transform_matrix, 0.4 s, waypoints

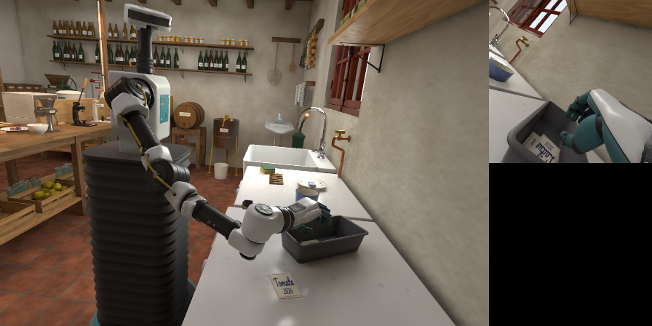R 653 -330 94, 55 44 -71, 55 44 71, 27, tips 15 26 124, 21 67 125, 4 68 125, -12 68 122, -28 69 109. Camera 500 -1044 452, -8 96 -26, 99 10 7
matrix: -0.625 0.551 0.553 0.653 0.781 0.441 0.443 -0.330 0.000 0.708 -0.706 0.094; gripper: 0.027; thumb: 0.015 0.026 0.124; index: 0.021 0.067 0.125; middle: 0.004 0.068 0.125; ring: -0.012 0.068 0.122; little: -0.028 0.069 0.109

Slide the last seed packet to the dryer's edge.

matrix: -0.623 0.483 0.615 0.640 0.782 0.386 0.490 -0.341 -0.001 0.786 -0.618 0.155; middle: 0.004 0.067 0.125; ring: -0.013 0.068 0.123; little: -0.027 0.069 0.109
